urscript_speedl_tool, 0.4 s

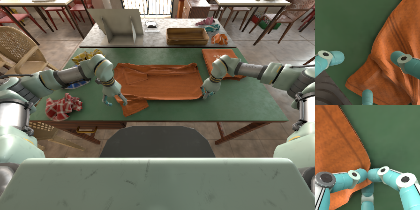R 315 561 417, 3 100 0, 50 -2 -87, 1, tips 0 -9 143, 7 4 143, -7 4 143. L -235 517 350, -2 100 -2, -5 2 100, 76, tips 0 46 146, 40 -23 146, -40 -23 146. Base. Head 0 58. Camera 1374, 0 85 53, 100 0 0

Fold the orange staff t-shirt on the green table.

speedl(in_tool([0.000, 0.000, 0.000, 0.00, 0.00, 0.00]), a=5) # right
rq_move(210) # right
set_thumb([0.000, 0.000, 0.000]) # right
set_index([0.000, 0.000, 0.000]) # right
set_middle([0.000, 0.000, 0.000]) # right
speedl(in_tool([0.011, 0.009, -0.002, 0.00, 0.00, 0.00]), a=5) # left
rq_move(104) # left
set_thumb([0.000, 0.007, 0.000]) # left
set_index([0.004, -0.004, 0.000]) # left
set_middle([-0.004, -0.004, 0.000]) # left
set_base([0.000, 0.000, 0.000])
set_head([0.00, 0.00])
